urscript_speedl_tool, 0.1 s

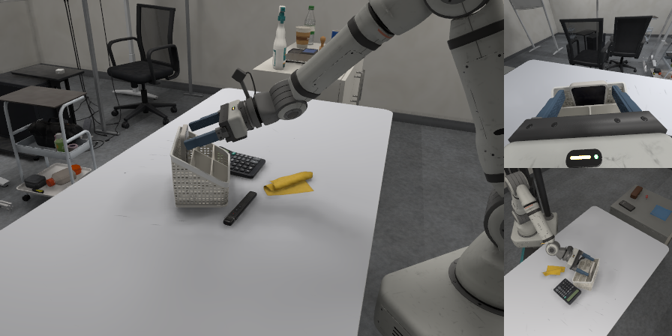R -121 349 821, -93 38 -3, -4 -1 100, 90. Camera 493, 1 46 89, 100 -3 0

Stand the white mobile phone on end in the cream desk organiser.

speedl(in_tool([0.121, 0.002, -0.162, 0.00, 0.00, 0.00]), a=5)
rq_move(0)
